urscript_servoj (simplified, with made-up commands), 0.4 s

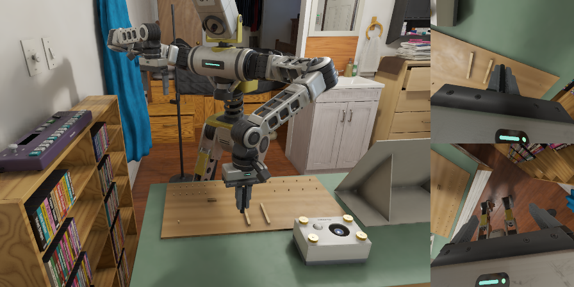R joints 110 41 -85 123 -67 96 -96, 320 -118 327, 0 0 -100, 0 -100 0, 110. L joints 101 60 -125 84 -81 65 73, 467 399 104, 1 0 -100, 79 -61 1, 11. Torso joints 417. Base. Camera 1013 748 569, -71 -58 -40, -63 78 0
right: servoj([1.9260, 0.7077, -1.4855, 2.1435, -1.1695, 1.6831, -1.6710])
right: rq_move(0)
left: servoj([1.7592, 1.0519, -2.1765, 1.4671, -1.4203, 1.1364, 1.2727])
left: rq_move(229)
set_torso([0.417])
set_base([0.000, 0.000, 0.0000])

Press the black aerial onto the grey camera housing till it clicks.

right: servoj([1.9289, 0.7064, -1.4837, 2.1416, -1.1662, 1.6859, -1.6704])
left: servoj([1.8088, 1.3416, -2.1429, 1.4624, -1.4759, 1.2360, 1.5049])
left: rq_move(254)
set_torso([0.415])
set_base([0.000, 0.000, -0.0002])
